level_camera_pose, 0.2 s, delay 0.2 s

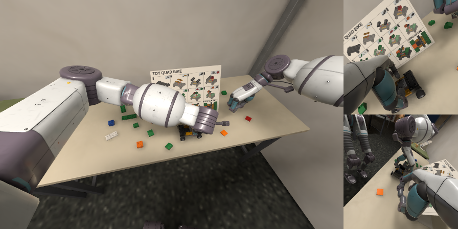R 347 477 428, 0 100 1, -99 0 -16, 0, tips 23 52 130, 35 63 132, 9 56 81. L 112 551 355, -3 100 -2, 15 -1 -99, 22, tips 24 -28 134, 25 -86 135, 9 -55 79. Base. Head 6 51. Camera 604, 0 77 63, 100 0 0
R587619357500600501401500484000t500500500i500500500m500500500 L528638339497600498515499401022t500500500i500500500m500500500 B500500500 E500500

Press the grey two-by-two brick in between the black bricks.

Rt499496502i495505503m500500501 L528635342498600506515507401022i500498500m500501513
